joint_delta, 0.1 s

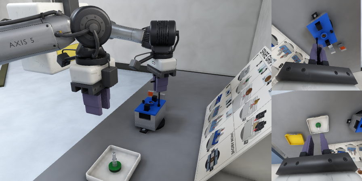R joints 92 67 -82 112 94 -99 44, 463 -367 185, 0 0 -100, -1 100 0, 22. L joints 82 -4 -74 71 77 -103 119, 534 -116 144, 0 0 -100, -73 68 0, 5. Torso joints 286. Base. Camera 701 -684 390, -38 83 -40, 91 40 -2

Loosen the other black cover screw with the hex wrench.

R501500500500501499500500 L492500511503490493764495
